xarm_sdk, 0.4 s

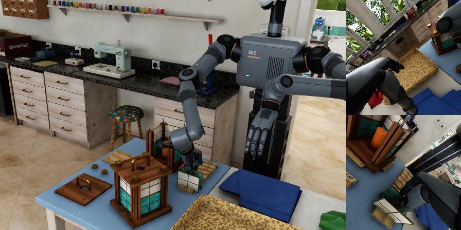R 536 -137 76, 0 16 -99, -100 -9 -1, 0, tips 17 39 124, 24 55 125, 6 54 124, -13 40 66. L 540 123 282, 0 0 -100, -100 0 0, 96, tips 17 13 122, 29 -106 123, 6 -107 125, -18 -107 121. Base. Camera 1637 427 824, -79 -48 -37, -53 85 3
right.set_servo_cartesian([536.5, -137.2, 75.6, -179.3, 9.5, -85.0])
right.set_gripper_position(0)
right.move_thumb(16.9, 39.2, 123.7)
right.move_index(24.2, 55.0, 124.8)
right.move_middle(5.6, 53.8, 124.3)
right.move_ring(-13.1, 40.2, 66.3)
left.set_servo_cartesian([539.6, 122.6, 281.6, 179.8, -0.2, -90.0])
left.set_gripper_position(850)
left.move_thumb(16.9, 12.6, 122.0)
left.move_index(29.1, -106.0, 123.5)
left.move_middle(5.6, -106.9, 124.6)
left.move_ring(-18.0, -107.0, 121.0)
base.move(0.0, 0.0, 0.0)

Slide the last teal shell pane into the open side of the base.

right.set_servo_cartesian([536.8, -137.1, 83.2, -179.3, 9.5, -85.0])
right.move_thumb(22.9, 78.2, 101.7)
right.move_index(22.2, 36.0, 114.8)
right.move_middle(5.6, 34.8, 113.3)
right.move_ring(-13.2, 40.2, 61.6)
left.set_servo_cartesian([539.5, 122.6, 281.7, 179.8, -0.2, -90.0])
